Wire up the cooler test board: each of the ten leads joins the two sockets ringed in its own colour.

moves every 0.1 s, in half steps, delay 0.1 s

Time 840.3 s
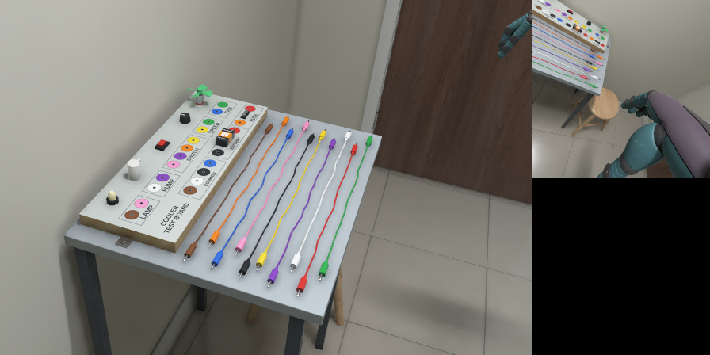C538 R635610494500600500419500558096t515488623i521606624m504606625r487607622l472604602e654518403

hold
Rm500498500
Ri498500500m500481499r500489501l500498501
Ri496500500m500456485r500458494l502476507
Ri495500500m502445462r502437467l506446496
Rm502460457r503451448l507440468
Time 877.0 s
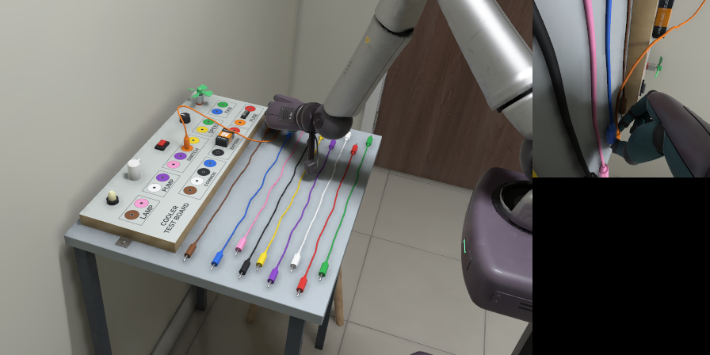C538 R523676532515555582402498519002t515535624i515560626m507544574r490540566l479539560e570563471

Rt501505498i501492497m500500499r500500499l500500499
Rt501511496i502487495m500500497r500500497l500500498
Rt502515495i503485494l501500497
Rm500500497r500500497
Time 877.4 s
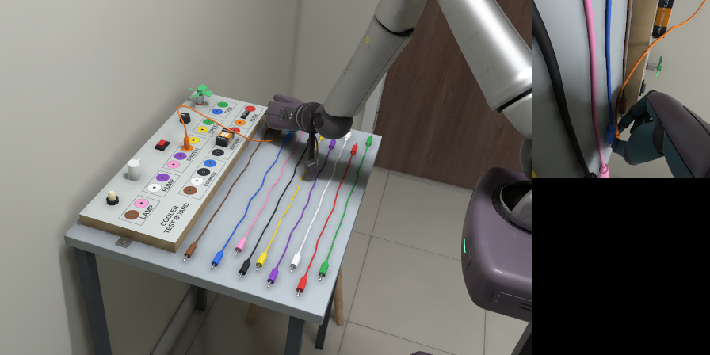C538 R523676532515555582402498519000t515535624i516558626m507544572r490540564l479539558e570563471

Rm500500497r500500497l501501497
Rt501513496m500500497r500500497
Rm500500497r500500497l500500498
Rm500500497r500500497l500500498
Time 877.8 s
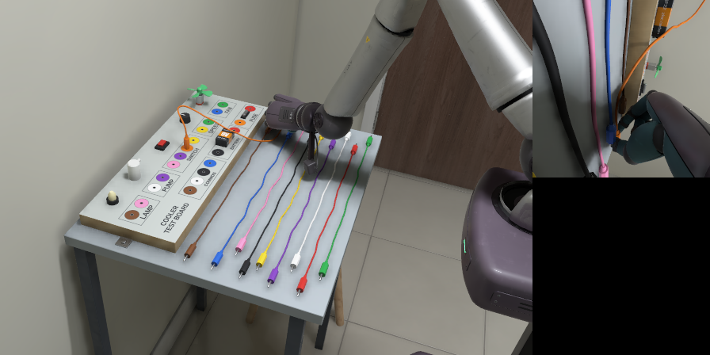C538 R523676532515555582402498520000t515536624i516558626m507544569r490540561l479540555e570563471

hold
Rm500500497r500501497l500501498
R504494499
R504478499m500500497
R502454498
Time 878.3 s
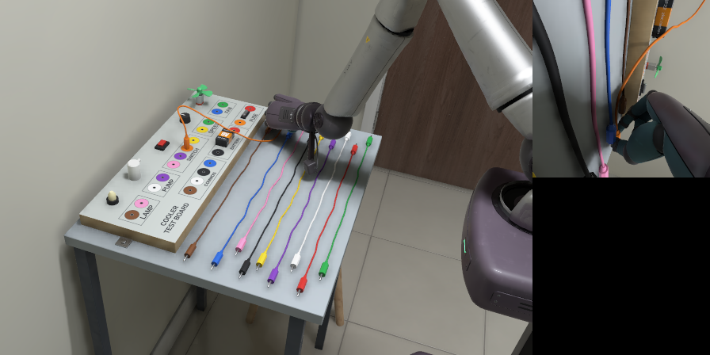C538 R523676532515555582402498520000t515536624i516557626m507544565r490541557l479540552e570563471

R500428498t502509497i501490497m500501498r500501499l500501499
R496404499494508501500t501506498i500494498m500501500
R490386499481518503500m500500501r499502500l500501500
R484390498473528508500r499501501l500500501
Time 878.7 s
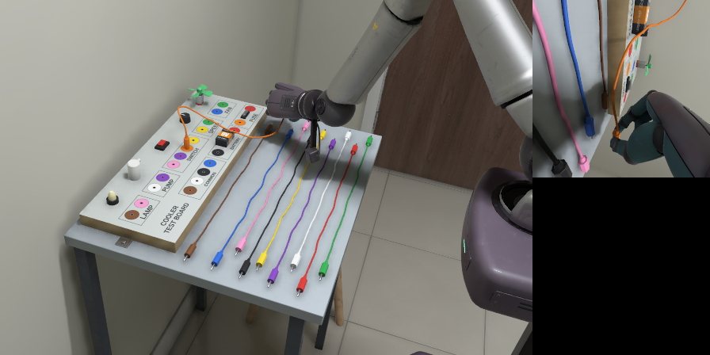C538 R524669532516556582402499520001t515535624i516557626m507545563r490541556l478541551e574555467

R481412495466532511500m500499502e505442414
R481438495466532513500r500500501e486464419
R479452495465532515500
R478458497467534517500
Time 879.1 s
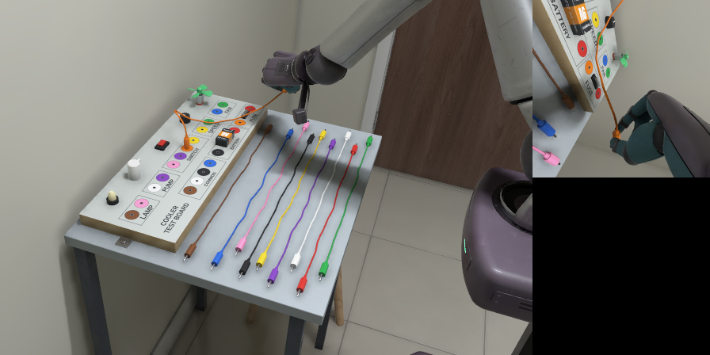C538 R522654531524567570406499534001t515535624i516557625m507544565r490542557l478542552e576545454

R478464497469534520500
R480470497468534522500
R480474497464538525500
R478474497459546530500l501500501
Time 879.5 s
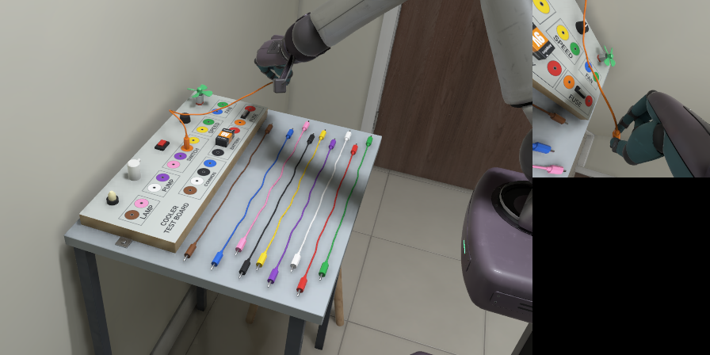C538 R518647530528583549415498553001t515535624i516557625m507544565r490542558l478541552e575543448

R475476494454552538500
R473480492455556546500
R473484492456556550500
R473490492462556553500
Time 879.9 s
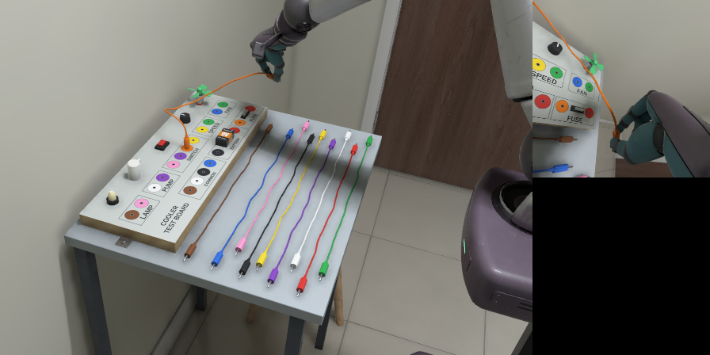C538 R513644528521596521433499574001t515535624i516557625m507544565r490542558l478541553e581543455

R473494490465556556500
R473500488471558558500
R476506486477558561500
R476514484483558562500
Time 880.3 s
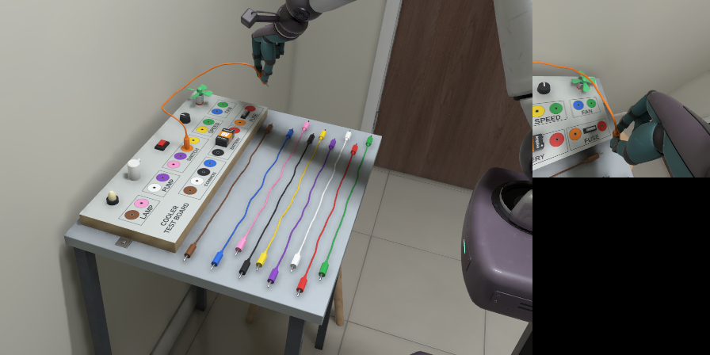C538 R507643526493600498460499592001t515535624i516557625m507544565r490542558l478541553e583543457

R476528484487556561500
R476540482491554559500
R476554484496546552500
R480564487501532536500
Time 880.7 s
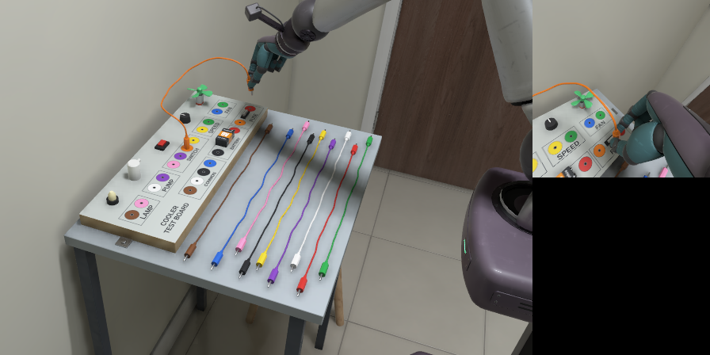C538 R502647524459591497491500600001t515535624i516557625m507544565r490542558l478541553e574544448

R487568494503518521500t501507498
R494566499i501494498
R500552500
hold
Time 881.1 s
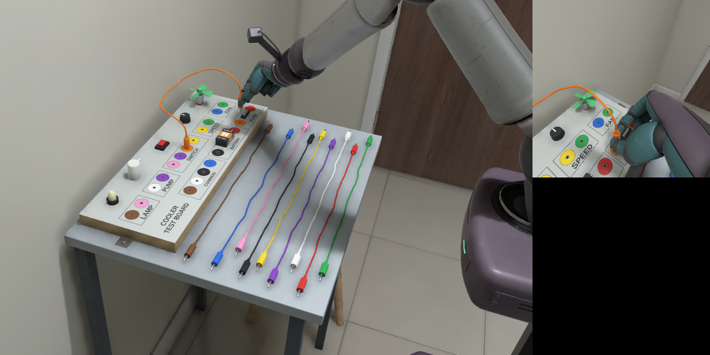C538 R498656522445583503505500600001t515535624i516558625m507544565r490542558l478541553e556555436

hold
R502502500
hold
hold
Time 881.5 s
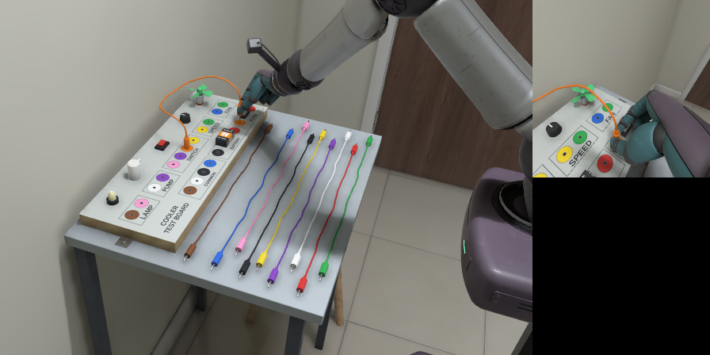C538 R498661522444583504506499600001t515535624i516558625m507544565r490542558l478541553e552558435

R502500500
hold
R504502501i501493498
R504504501504500501500t500508497m500500499r500500499l500500499
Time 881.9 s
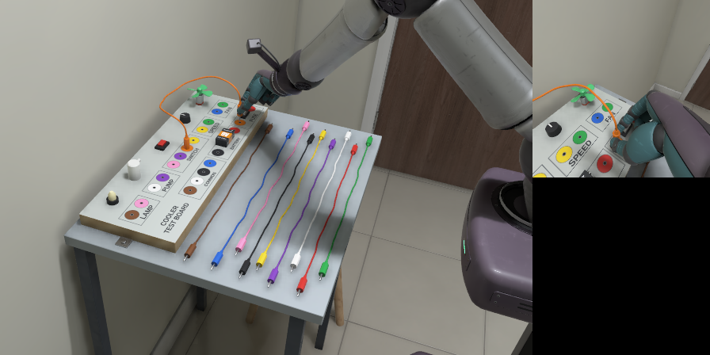C538 R498662522445583504506499600001t515535624i516558625m507544565r490542558l478541553e552558435

R504506501506500501500
R504506501510500501500t500508498m500501499
R502506500508500501500
R504508501
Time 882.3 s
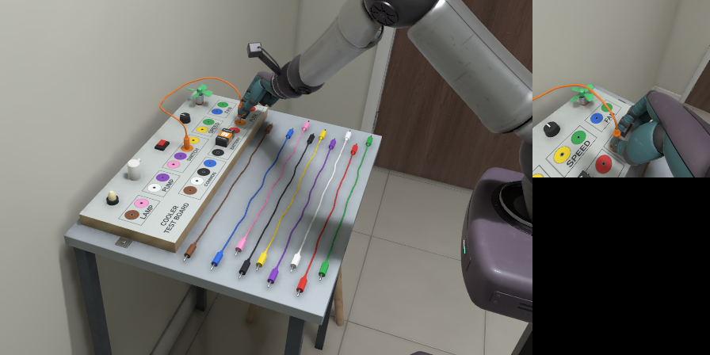C538 R498662523444583506506497600001t515536624i516558626m507544564r490542557l478541552e550561433

R502506500
R502508500
R502508500
R502510500
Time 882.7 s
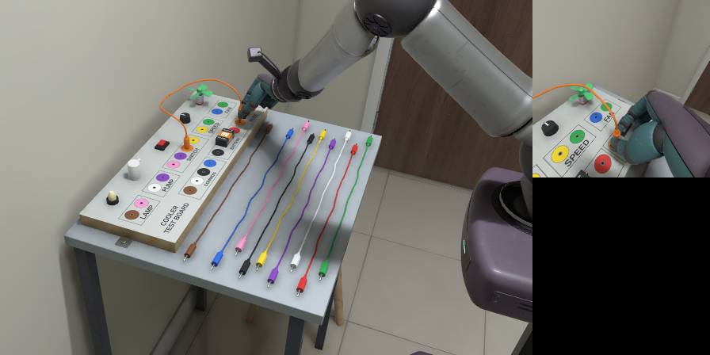C538 R498664523444583508506494600001t515536624i516558626m507545564r490542557l478541552e547563431

R502512498
R502514498t500509497i501490497m500500499r500501499
R502514498t500510496i502489496l500500499
Rt500512496i502487496
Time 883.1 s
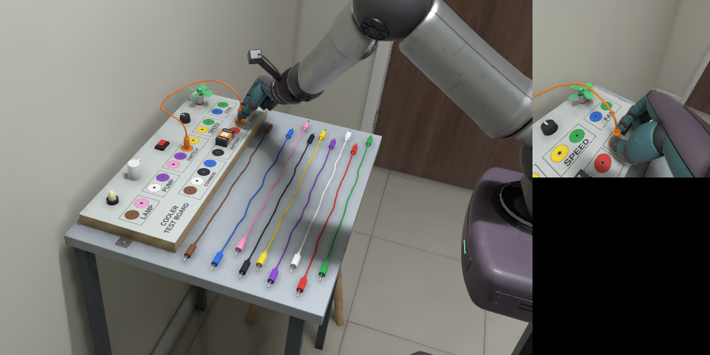C538 R498665523444582508506494600000t516536624i516558626m507545564r490543557l478541552e547565430

Rt500513495i503485495
Rt500515494i503484494
Rt500516494i503483493
hold
